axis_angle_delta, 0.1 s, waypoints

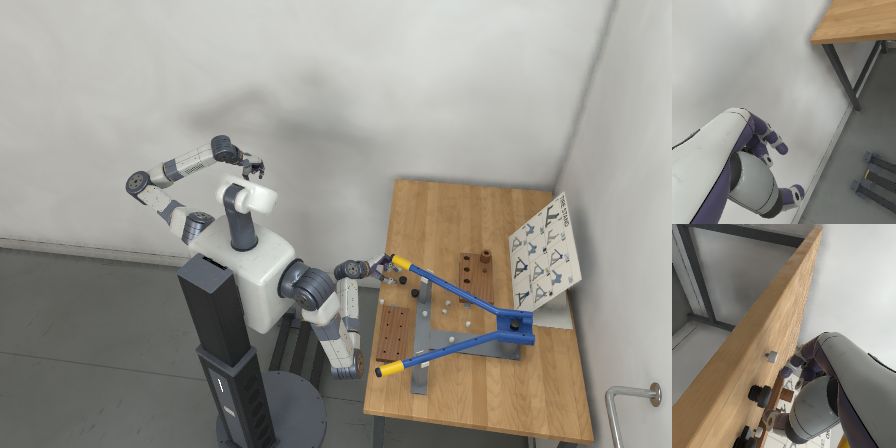R 500 -262 842, 36 -78 -51, 91 42 0, 25, tips 15 18 124, 15 74 125, 7 44 74, -10 40 66, -22 39 60. L 441 321 1083, 0 0 -100, -99 15 0, 24, tips 15 -19 124, 15 -74 125, 6 -43 74, -10 -40 66, -21 -39 60. Base. Camera -718 -882 2425, 58 42 -70, 56 -83 -3

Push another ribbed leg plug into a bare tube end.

right position: 1.0 -1.9 -1.1; gripper: 2.5; thumb: 0.0 0.0 0.0; index: 0.0 0.0 0.0; middle: 0.0 0.0 0.0; ring: 0.0 0.0 0.0; little: 0.1 -0.1 -0.1
left position: 0.0 -0.1 0.0; rotation: -0.95 -0.18 -0.25 0.6; gripper: 2.5; thumb: 0.0 0.1 0.0; index: -0.1 0.0 0.1; middle: 0.0 0.0 -0.1; ring: 0.0 0.0 0.0; little: 0.0 0.0 0.0
base: 0.0 0.0 0.0
